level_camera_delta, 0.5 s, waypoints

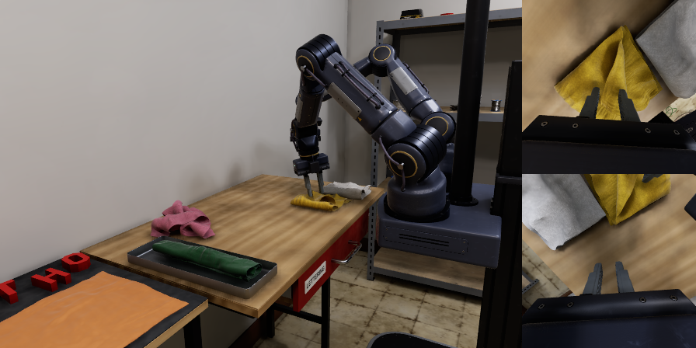R 161 306 1452, -1 99 -16, -87 -9 -49, 21. L 175 376 1273, 17 99 3, 97 -17 18, 31. Base. Camera 1219, -1 24 97, 100 3 0

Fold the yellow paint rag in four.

R501500500500500500500 L501519500500500500499 B500500500
